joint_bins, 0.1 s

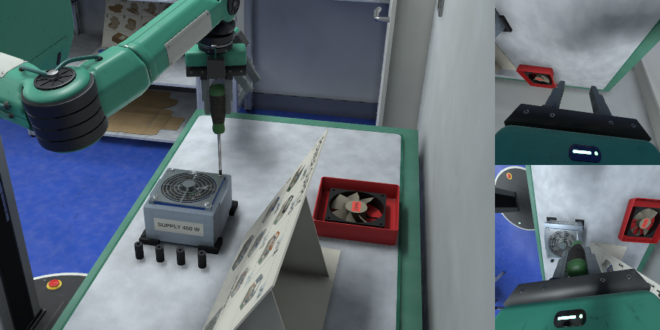R joints 91 29 -81 102 -87 99 -31, 556 -80 261, 0 0 -100, 97 26 0, 29. L joints 93 51 -98 128 54 -75 79, 563 184 202, 57 -5 -82, 8 100 0, 50. Torso joints 680. Base. Camera 859 -1146 795, -19 84 -52, 98 22 0

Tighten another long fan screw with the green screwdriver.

128 128 128 127 129 128 153 0 128 128 128 128 128 128 128 117 128 128 128 128
